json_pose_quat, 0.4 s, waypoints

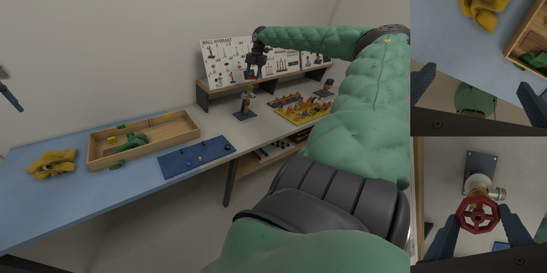R 635 -915 1067, 0 0 -100, -99 -15 0, 54. L 857 159 1147, 0 0 -100, 0 -100 0, 110. Head -42 41. Camera 125 -61 1409, 56 -50 -66, -67 -74 0
{"right": {"position": [0.635, -0.915, 1.067], "rotation": [0.000, -0.758, 0.653, -0.001], "gripper": 0.054}, "left": {"position": [0.857, 0.159, 1.147], "rotation": [0.001, -1.000, 0.000, 0.001], "gripper": 0.110}, "head": [-0.734, 0.714]}

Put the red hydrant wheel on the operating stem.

{"right": {"position": [0.635, -0.915, 1.044], "rotation": [0.000, -0.754, 0.657, 0.001], "gripper": 0.044}, "left": {"position": [0.857, 0.158, 1.147], "rotation": [0.002, -1.000, 0.000, 0.001]}}
